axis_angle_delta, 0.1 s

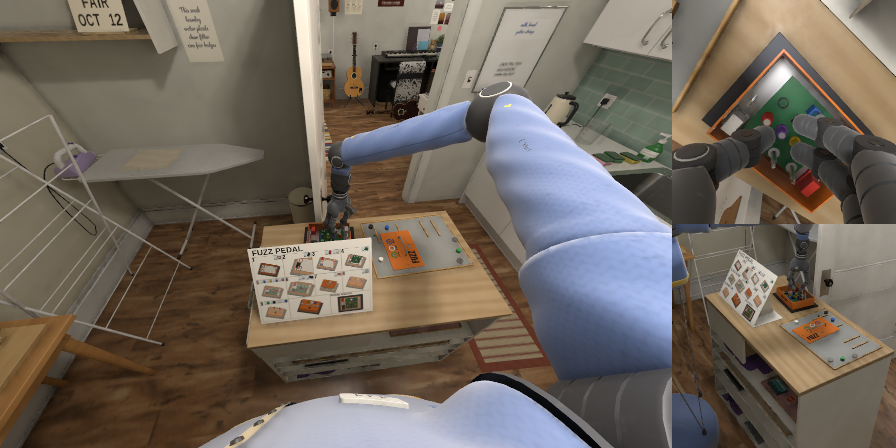R 816 -112 115, -3 4 -100, -56 83 5, 15, tips 0 -20 177, 15 18 178, -15 18 178. Base. Camera 138 -16 864, 68 -9 -73, -13 -99 0

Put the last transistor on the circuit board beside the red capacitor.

position: 0.5 -5.1 -0.1; rotation: 0.10 0.04 0.99 11.1; gripper: 1.5; thumb: 0.0 0.0 0.0; index: 0.0 -0.1 0.0; middle: 0.0 0.0 0.0
